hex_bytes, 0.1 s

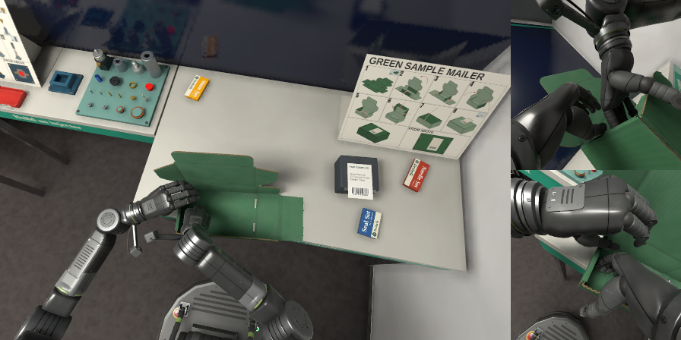R -205 884 119, -27 94 -19, 4 21 98, 85, tips 15 -3 124, 21 97 125, 4 95 125, -11 100 121, -27 95 107. L -186 813 200, 75 53 39, -55 83 -7, 28, tips 16 -22 125, 21 -64 125, 4 -65 125, -12 -65 122, -28 -67 109. Base. Camera 1715, 0 94 34, 100 0 0

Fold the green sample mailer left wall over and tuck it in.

80E7DD7B78087F980167180789B7F58007AF8017FC7D27FF8027ED8048027EA8117F9803806800800800A837F97EE7FF800800800800800800800800800800800800800800800
